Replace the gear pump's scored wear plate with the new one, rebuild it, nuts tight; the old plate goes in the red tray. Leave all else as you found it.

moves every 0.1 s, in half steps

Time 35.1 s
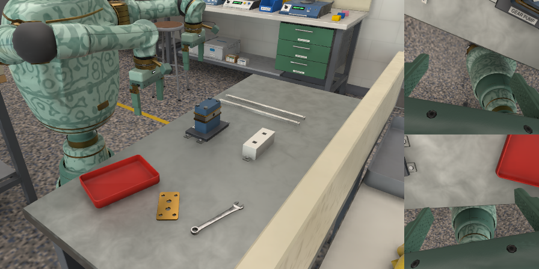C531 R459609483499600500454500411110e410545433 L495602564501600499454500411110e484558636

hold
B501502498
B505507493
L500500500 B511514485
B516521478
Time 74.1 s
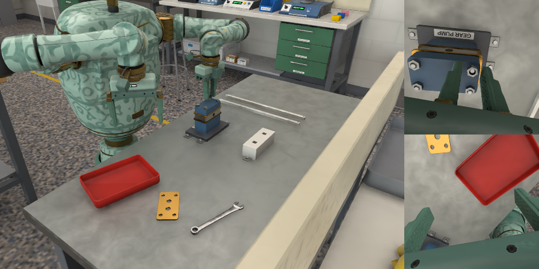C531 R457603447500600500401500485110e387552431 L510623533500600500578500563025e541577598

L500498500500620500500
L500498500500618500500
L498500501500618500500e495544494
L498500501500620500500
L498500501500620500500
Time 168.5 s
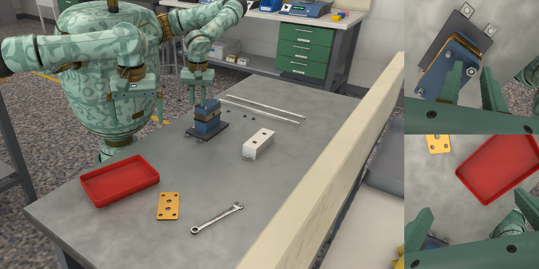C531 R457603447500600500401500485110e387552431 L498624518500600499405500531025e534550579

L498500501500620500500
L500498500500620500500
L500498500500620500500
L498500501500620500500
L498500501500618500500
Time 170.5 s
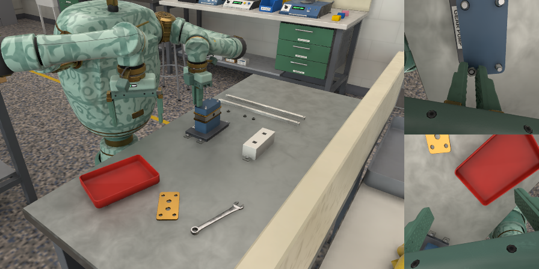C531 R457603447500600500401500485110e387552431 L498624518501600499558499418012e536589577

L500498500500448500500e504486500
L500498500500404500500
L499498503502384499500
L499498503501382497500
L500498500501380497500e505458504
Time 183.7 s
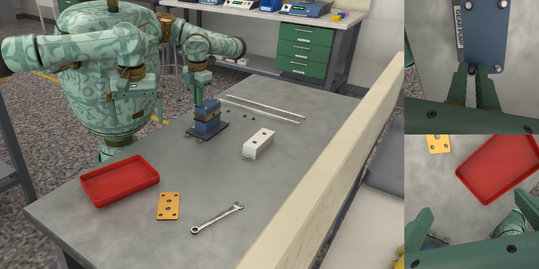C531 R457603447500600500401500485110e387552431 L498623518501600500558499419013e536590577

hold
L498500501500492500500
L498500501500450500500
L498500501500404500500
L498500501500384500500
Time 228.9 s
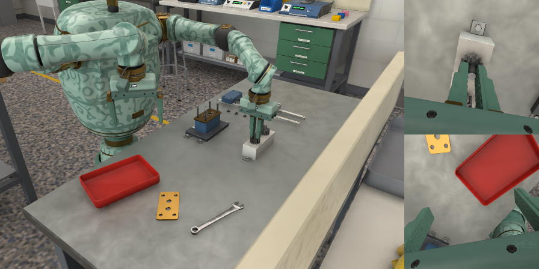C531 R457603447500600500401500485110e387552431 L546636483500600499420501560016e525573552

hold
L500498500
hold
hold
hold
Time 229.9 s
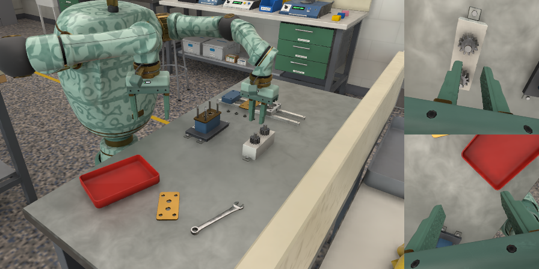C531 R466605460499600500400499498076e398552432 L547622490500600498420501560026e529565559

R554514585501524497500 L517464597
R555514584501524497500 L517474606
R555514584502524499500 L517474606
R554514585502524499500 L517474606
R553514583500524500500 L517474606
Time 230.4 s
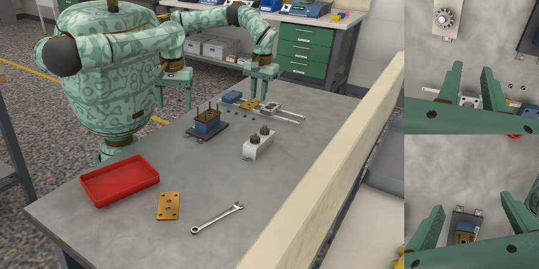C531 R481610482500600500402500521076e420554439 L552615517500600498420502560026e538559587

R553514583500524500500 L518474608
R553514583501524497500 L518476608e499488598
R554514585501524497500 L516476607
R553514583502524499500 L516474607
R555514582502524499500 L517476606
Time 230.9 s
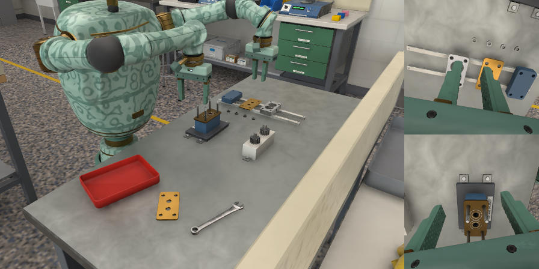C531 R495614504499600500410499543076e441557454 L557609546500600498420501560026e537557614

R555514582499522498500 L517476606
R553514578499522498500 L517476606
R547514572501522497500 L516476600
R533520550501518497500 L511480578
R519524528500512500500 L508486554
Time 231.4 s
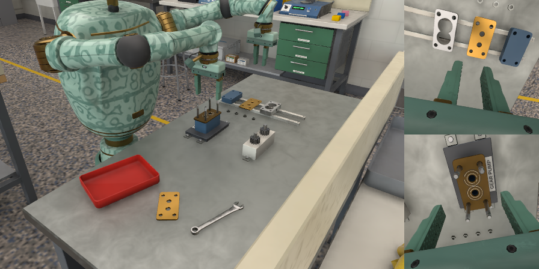C531 R507619523500600500419500559076e455561472 L561603570500600498420501560026e531560635

R507516510 L504494529
hold
R499500498501500497500
hold
hold
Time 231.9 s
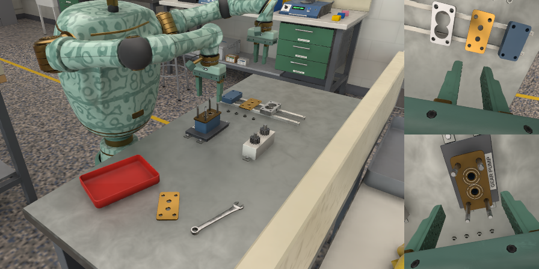C531 R508620523500600500420500560076e456563474 L561603573500600499420501560026e530561637

R498514501
R496532500
R495548498498500501500
R493558499
R496554500e501542497
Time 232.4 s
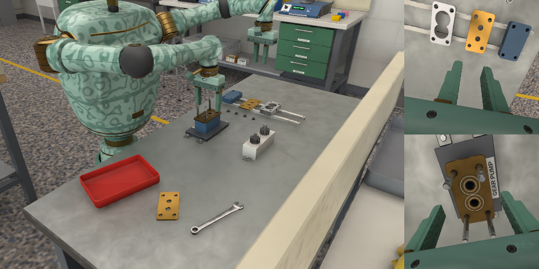C531 R507631523500600499420500560076e456568473 L561603573500600499420501560026e530561637

R497544499
R497532499
R498524501
R498512501
hold
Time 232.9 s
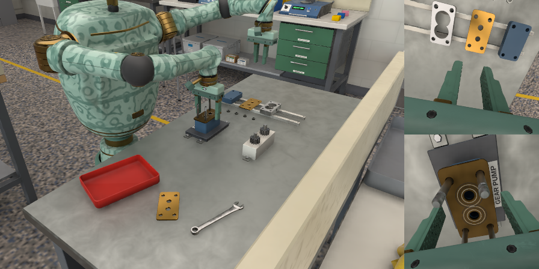C531 R507638523500600499420500560076e456575473 L561603573500600499420501560026e530561637

hold
R500498500500502500460
R500498500500502500460
R498498501500500500460
R498498501500500500490
R498498501500500500490
R500498500500500500490
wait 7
R498496501
hold
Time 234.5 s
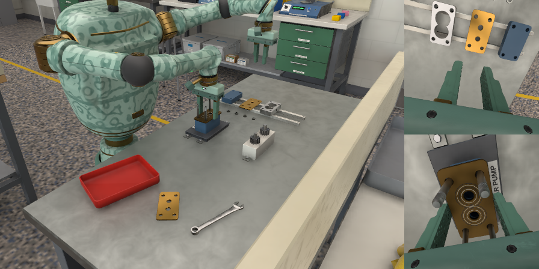C531 R507638523499600499421500561058e456575473 L561603573500600499420501560026e530561637

hold
hold
R498480501
R498462501
R497446499
R499438498
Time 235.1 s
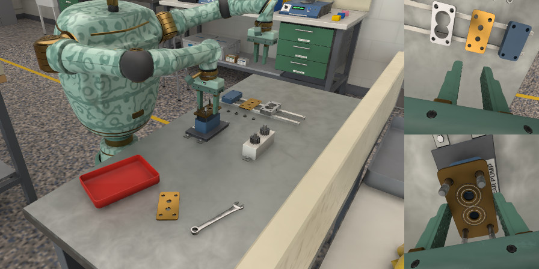C531 R506631523500600499421500561058e456570473 L561603573500600499420501560026e530561637

R500434500
R497436499
R485442485500502500500
R470452468500504500500
R451474446501506502500
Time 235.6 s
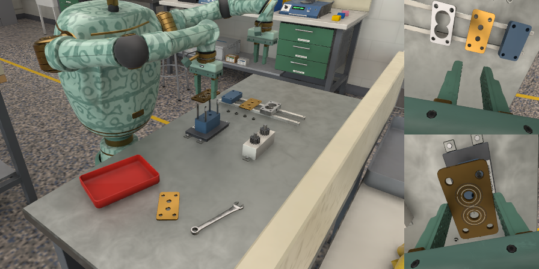C531 R504616520500600499421500562058e453560469 L561603573500600499420501560026e530561637

R438492429501508502500
R430502419500508500500e436508414
R428504418500508500500
R428506418499508503500
R428504418499508503500
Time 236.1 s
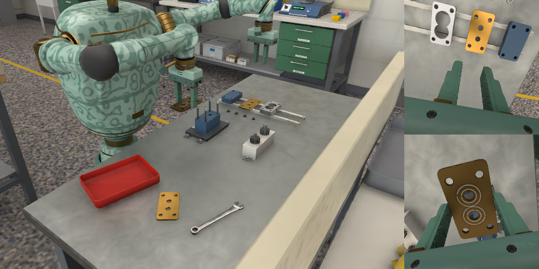C531 R486616499500600500426500567058e436561448 L561603573500600499420501560026e530561637

R426504419498508501500
R426504419500508500500
R428506418501508502500
R428506418499508503500
R428504418498508501500
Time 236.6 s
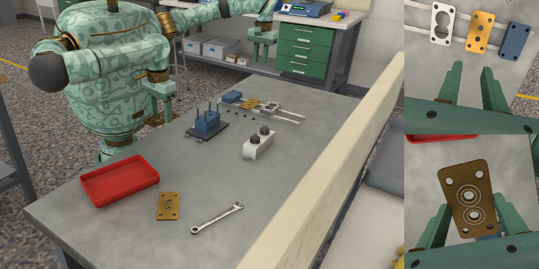C531 R466618477500600500431500573058e410562433 L561603573500600499420501560026e530561637

R428504418498508501500
R427504417499508503500
R428506418501508502500
R429516422500508500500
R431528425498506501500
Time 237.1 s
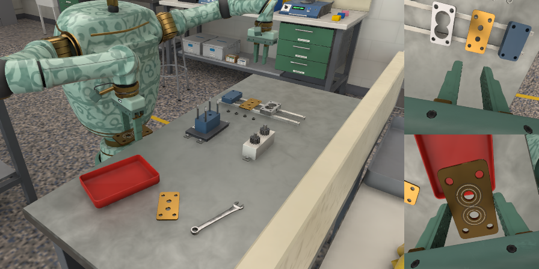C531 R448620456500600501437500577058e381564428 L561603573500600499420501560026e530561637

R446540440499506503500
R462550457498506501500
R473558471498506501500
R482560482
R490556489500504500500
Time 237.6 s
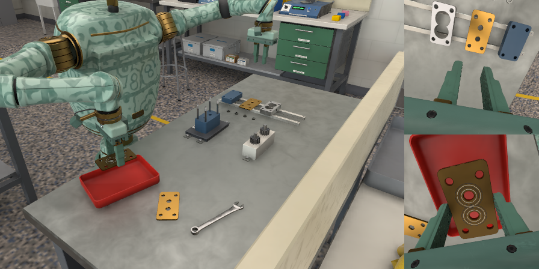C531 R438634445499600500440499580058e369571430 L561603573500600499420501560026e530561637

R495544496500504500500
R497524499
R498506501
hold
hold
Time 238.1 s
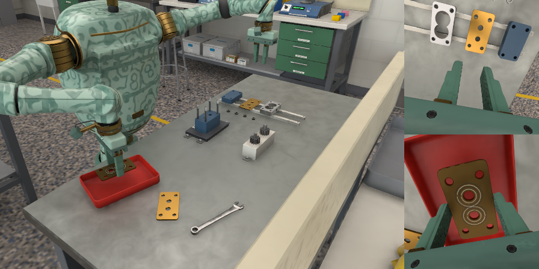C531 R437640444499600500442499581058e368573430 L561603573500600499420501560026e530561637

R500516500
R503534501
R501542502
R498540501
R498532501
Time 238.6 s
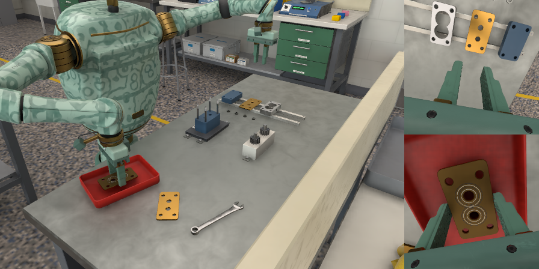C531 R438650444499600500442499581058e370577429 L561603573500600499420501560026e530561637

R500522500
R498510501
hold
hold
hold
R501500502500500500514
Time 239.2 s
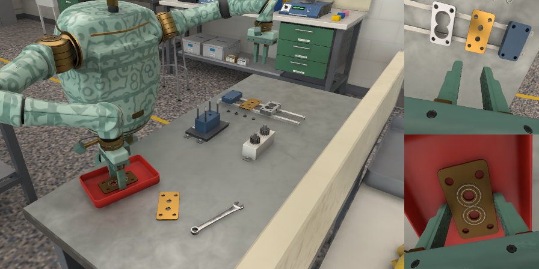C531 R437652444499600500442499581058e370578429 L561603573500600499420501560026e530561637

hold
hold
hold
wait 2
R500478500
R501456497500498500500
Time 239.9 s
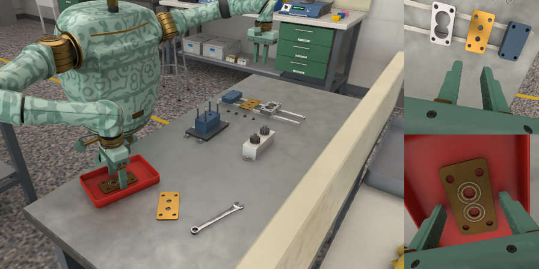C531 R438649444499600500442499581072e370577429 L561603573500600499420501560026e530561637

R511438492500484500500
R529434482500470500510
R553456468500458500500
R573482455500452500500
R584496449500450500500
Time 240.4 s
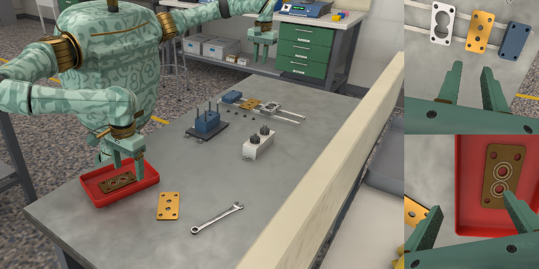C531 R451638436499600500418499557082e378572428 L561603573500600499420501560026e530561637

R586500448500450500500
R584500449500450500500
R584500449499450498500
R579506452499454498500
R568514457499458498500
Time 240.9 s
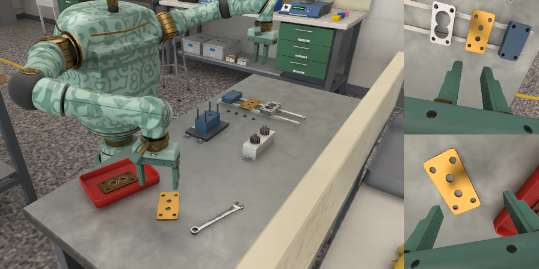C531 R473639423499600501401499516082e401571429 L561603573500600499420501560026e530561637

R544524472497466499500
R519532485497474499500
R506524495
hold
hold
R498500501500500500500
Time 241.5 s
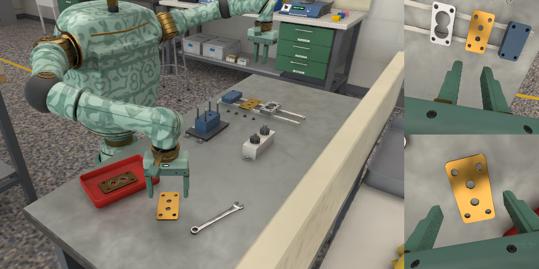C531 R478644420499600500400499500082e409574431 L561603573500600499420501560026e530561637

hold
hold
R497512499
R496524497
R496530497
R499530498
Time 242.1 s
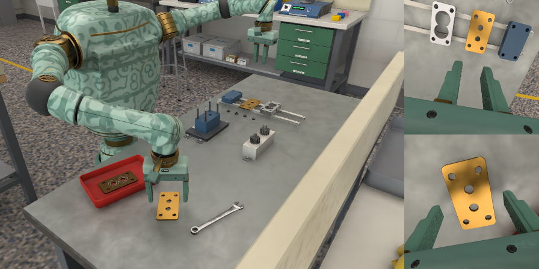C531 R477649419499600500400499500082e409576431 L561603573500600499420501560026e530561637

R498526501
R498520501
hold
R500502500
R500500500500500500460
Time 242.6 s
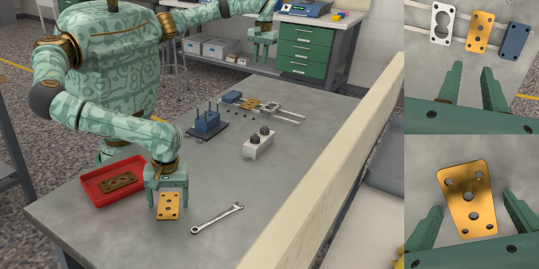C531 R477653419499600500400499500082e409578432 L561603573500600499420501560026e530561637

R500500500500500500460
R498500501500500500460
R498500501500500500490
R500500500500500500490
R500500500500500500490
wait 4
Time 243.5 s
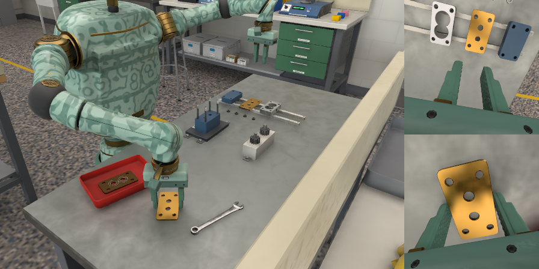C531 R477653419499600500400499500058e409579432 L561603573500600499420501560026e530561637

R500478500
R500450500500504500500
R500420504500510500500
R502402512500512500500
R507396526500514500500
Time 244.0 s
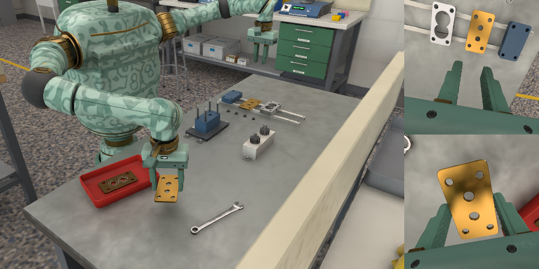C531 R478636421500600500400500507058e408571431 L561603573500600499420501560026e530561637

R512402544500516500500
R518420568500516500500
R524438584500516500500
R528458596500516500500
R529476602500516500500
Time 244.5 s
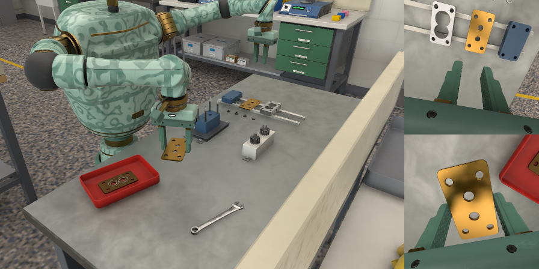C531 R483619442499600499403500522058e411561433 L561603573500600499420501560026e530561637

R528490605502514499500
R529494607502514499500
R529496607500516500500
R530496604500516500500
R530498604502514499500
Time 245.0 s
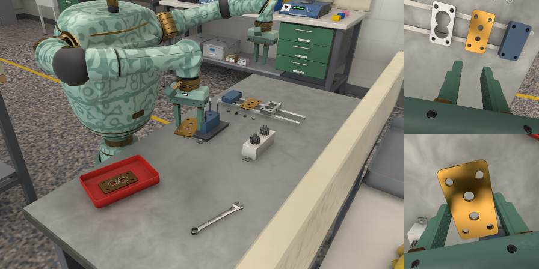C531 R492618470499600499407499536058e425560440 L561603573500600499420501560026e530561637

R528498605502514499500
R528496605502516499500
R529496607500516500500
R528496605500516500500
R528496605500514500500
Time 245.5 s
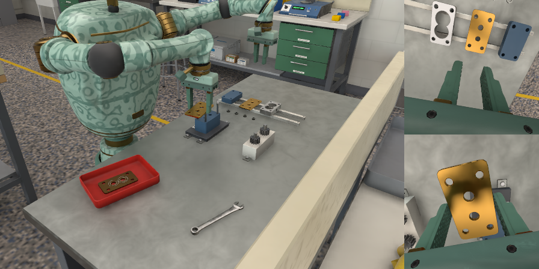C531 R499618498499600499413499549058e441561453 L561603573500600499420501560026e530561637

R530496604501514497500
R529496602501514497500
R524498589502514499500
R519502571500512500500
R513512545
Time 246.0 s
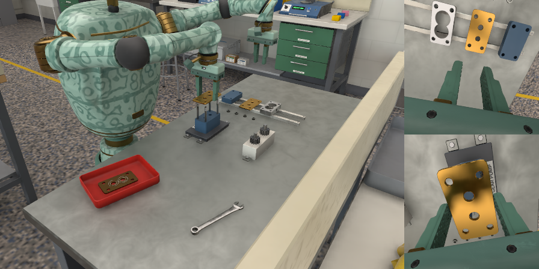C531 R506619521499600499420500560058e454562471 L561603573500600499420501560026e530561637

R505518522501504497500
R501512506
R498502501500500500500
hold
hold
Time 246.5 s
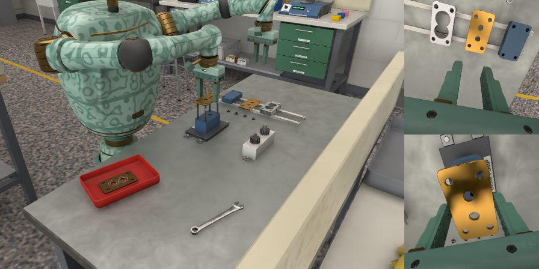C531 R507621523499600499420500560058e456564473 L561603573500600499420501560026e530561637

R500504500
R499512498502500499500
R500514500
R498512501
hold
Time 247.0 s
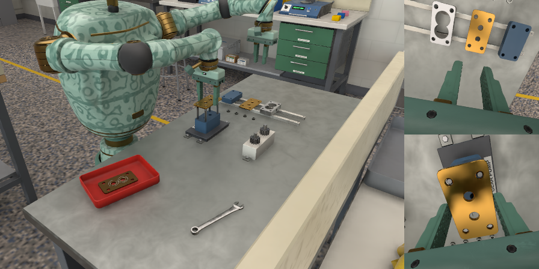C531 R507625523499600500420500560058e456566473 L561603573500600499420501560026e530561637

hold
hold
R500512500
R500528500
R500536500
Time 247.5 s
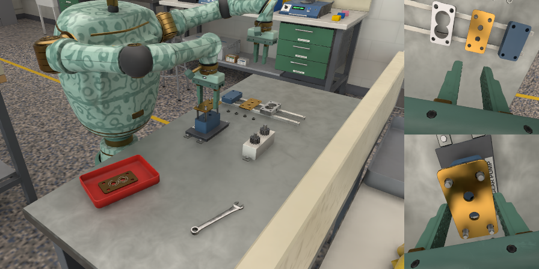C531 R507629523500600500420500560058e456568473 L561603573500600499420501560026e530561637

R500536500
R500534500499500498500
R500534500
R500526500e500526500
R500518500e500520500
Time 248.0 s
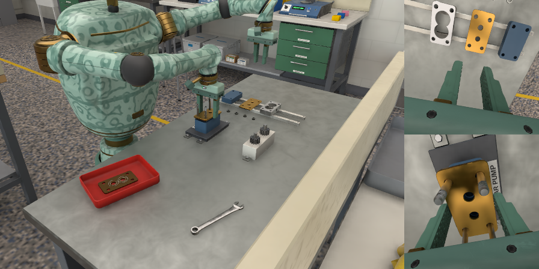C531 R507638523500600499420500560058e456574473 L561603573500600499420501560026e530561637

R500508500
hold
hold
R500500500500500500516
hold
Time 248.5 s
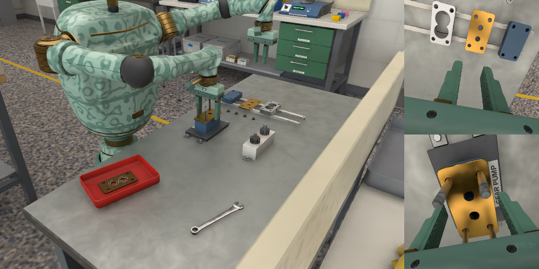C531 R507639523500600500420500561074e456576473 L561603573500600499420501560026e530561637

hold
hold
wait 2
R497484499
R497468499
R498454501
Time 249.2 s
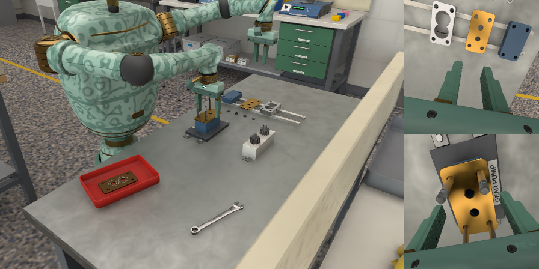C531 R507635523500600500420500560074e456574472 L561603573500600499420501560026e530561637

R498446501 L498498496500500500503
R500444500 L496504480
R497444495 L492510459
R485450476 L489516436
R470456457 L483520416e522480439
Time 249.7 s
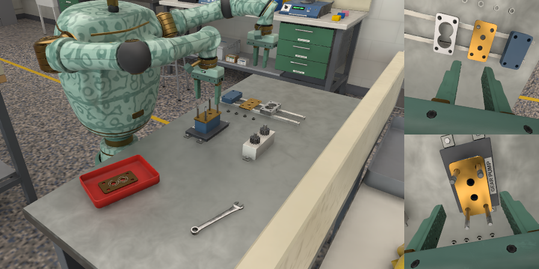C531 R506621521500600500420500561074e454564470 L560605564500600499420500560029e533560631

R454468434 L481522404e524484429
R445476418 L480522402e523492420
R440482412 L482524401e521496415
R440482412 L482524401e514494411
R440482412499502503500 L480524402e510500411
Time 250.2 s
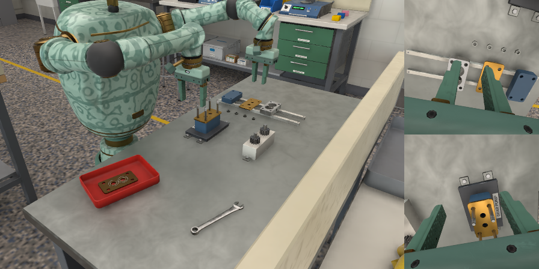C531 R492614500501600500420500560074e439560451 L556612538500600500420500560029e538557608

R439482410 L481522404
R439482410 L483524403
R439480410 L482524401
R440482412 L482522401
R439482410 L482522401
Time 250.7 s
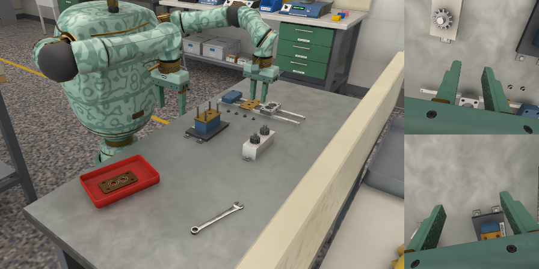C531 R476609476500600500421500561074e416557436 L551618511499600500420500560029e538559583

R439484410 L482524401
R440482412 L483524403
R441482414 L483526407
R444482419 L486528417
R457486435 L491532444
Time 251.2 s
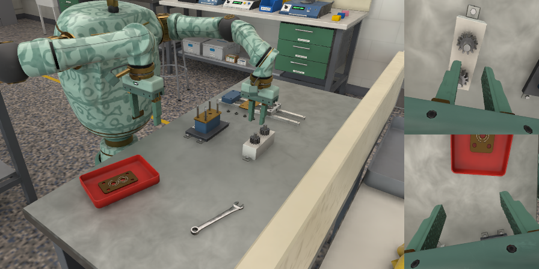C531 R460605453500600501421500561074e392555430 L546625486499600500420500560029e528567556

R470490455 L495534473
R484494479 L501522493
R495498494
L501500502499500498500
hold
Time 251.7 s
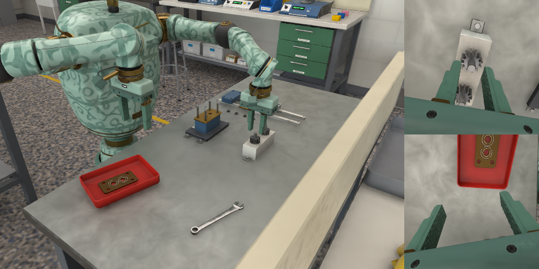C531 R456604447500600501421499561074e386555430 L546630483500600499420501560029e525570552

hold
R501498502
hold
L498502501
L497512499
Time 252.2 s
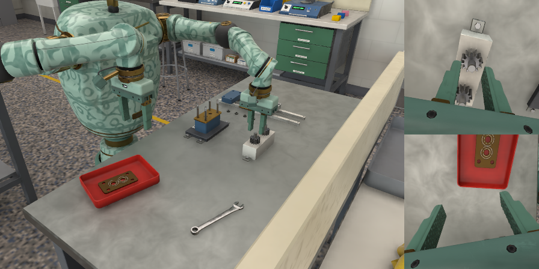C531 R456604447499600500421499561074e386555430 L546631483500600499420501560029e525570553

L499522498
L500524500e495506496
L500516500
hold
hold
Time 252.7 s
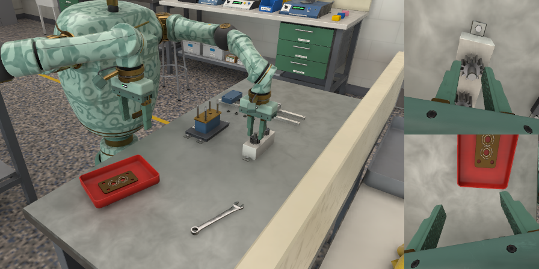C531 R456604447499600500421499561074e386555430 L546635482500600499420501560029e524572552

L499498503500500500471
hold
hold
hold
hold
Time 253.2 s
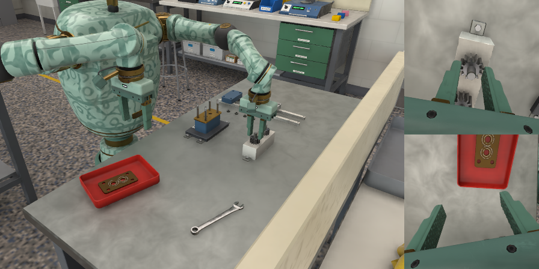C531 R456604447499600500421499561074e386555430 L546635483500600499420501560029e525572552

L500500500
hold
hold
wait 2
L498474501
L498448501
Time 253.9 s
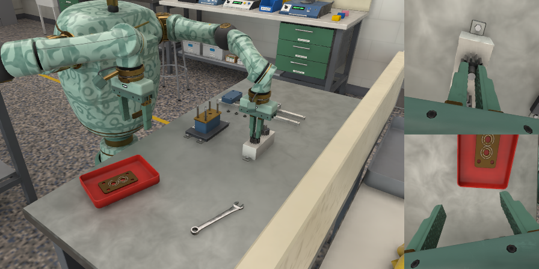C531 R456604447499600500421499561074e386555430 L546634482500600499420501560011e525571552

L497432504
L491432509
L482438516
L473446526
L456458541
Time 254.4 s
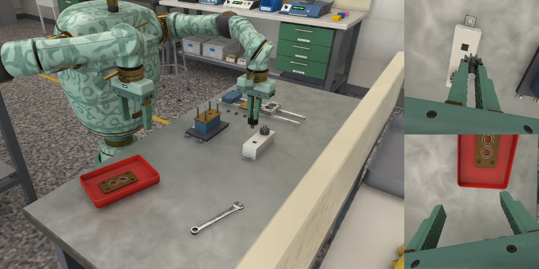C531 R456604447499600500421499561074e386555430 L542617486501600499420501560011e527561557

L439470557e527458565
L431482566e525462568
L427490568e519468562
L425496569e515472558
L425498569
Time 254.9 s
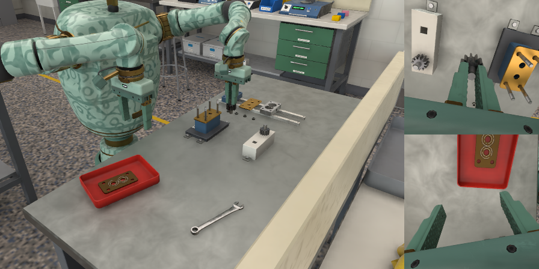C531 R456604447499600501421499561074e386555430 L525613502501600498420502560011e533552575

L425494569
L427498568
L433510562501500502500
L442524553
L465538532
